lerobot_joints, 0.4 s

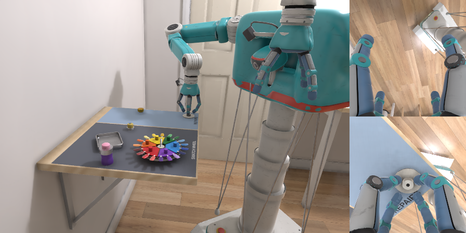R joints 63 66 -86 136 -114 74 119, 290 -247 30, 0 0 -100, -84 54 0, 30, tips 0 -22 123, 22 0 123, 0 22 124, -22 0 123. L joints 79 71 -51 132 -72 99 -10, 323 238 265, -1 -1 -100, 0 -100 1, 126, tips 0 73 123, 73 0 123, 0 -73 123, -73 0 123. Torso joints 445. Base. Camera 750 584 383, -39 -84 -38, -91 41 3
{"right_j1.pos": 62.9, "right_j2.pos": 66.4, "right_j3.pos": -85.9, "right_j4.pos": 136.1, "right_j5.pos": -114.5, "right_j6.pos": 74.2, "right_j7.pos": 119.2, "right_grip.pos": 24, "right_thumb_x.pos": 0.0, "right_thumb_y.pos": -22.3, "right_thumb_z.pos": 123.2, "right_index_x.pos": 22.3, "right_index_y.pos": 0.0, "right_index_z.pos": 123.3, "right_middle_x.pos": 0.0, "right_middle_y.pos": 21.6, "right_middle_z.pos": 123.6, "right_ring_x.pos": -22.1, "right_ring_y.pos": 0.0, "right_ring_z.pos": 123.1, "left_j1.pos": 78.7, "left_j2.pos": 71.3, "left_j3.pos": -50.9, "left_j4.pos": 131.9, "left_j5.pos": -71.9, "left_j6.pos": 99.1, "left_j7.pos": -9.9, "left_grip.pos": 100, "left_thumb_x.pos": 0.0, "left_thumb_y.pos": 72.7, "left_thumb_z.pos": 123.1, "left_index_x.pos": 72.8, "left_index_y.pos": 0.0, "left_index_z.pos": 123.1, "left_middle_x.pos": 0.0, "left_middle_y.pos": -72.8, "left_middle_z.pos": 123.1, "left_ring_x.pos": -72.8, "left_ring_y.pos": 0.0, "left_ring_z.pos": 123.1, "t1.pos": 445.0, "forward.pos": 0.0, "left.pos": 0.0, "turn_left.pos": 0.0}

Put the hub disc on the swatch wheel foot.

{"right_j1.pos": 62.6, "right_j2.pos": 65.3, "right_j3.pos": -88.1, "right_j4.pos": 134.7, "right_j5.pos": -116.6, "right_j6.pos": 72.6, "right_j7.pos": 119.6, "right_grip.pos": 24, "right_thumb_x.pos": 0.0, "right_thumb_y.pos": -21.8, "right_thumb_z.pos": 123.1, "right_index_x.pos": 22.5, "right_index_y.pos": 0.0, "right_index_z.pos": 123.3, "right_middle_x.pos": 0.0, "right_middle_y.pos": 21.7, "right_middle_z.pos": 123.6, "right_ring_x.pos": -22.7, "right_ring_y.pos": 0.0, "right_ring_z.pos": 123.1, "left_j1.pos": 78.8, "left_j2.pos": 71.3, "left_j3.pos": -50.8, "left_j4.pos": 131.9, "left_j5.pos": -71.8, "left_j6.pos": 99.1, "left_j7.pos": -9.8, "left_grip.pos": 100, "left_thumb_x.pos": 0.0, "left_thumb_y.pos": 72.7, "left_thumb_z.pos": 123.1, "left_index_x.pos": 72.8, "left_index_y.pos": 0.0, "left_index_z.pos": 123.1, "left_middle_x.pos": 0.0, "left_middle_y.pos": -72.8, "left_middle_z.pos": 123.1, "left_ring_x.pos": -72.8, "left_ring_y.pos": 0.0, "left_ring_z.pos": 123.1, "t1.pos": 444.4, "forward.pos": -0.1, "left.pos": 0.0, "turn_left.pos": 0.0}
